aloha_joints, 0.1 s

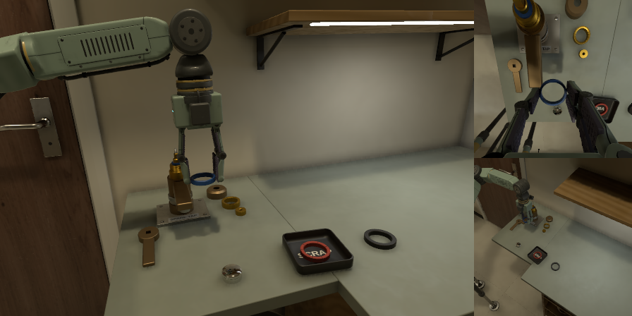R joints -36 110 74 112 65 97 -94, 609 -174 144, 0 -1 -100, 24 -97 0, 48. Torso joints 581. Camera 86 -233 339, 95 -1 -31, -3 -100 -4
[-0.637, 1.922, 1.284, 1.951, 1.133, 1.685, -1.637, 0.40, 0.581]

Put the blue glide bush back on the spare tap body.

[-0.656, 1.942, 1.269, 1.785, 1.137, 1.765, -1.474, 0.35, 0.581]
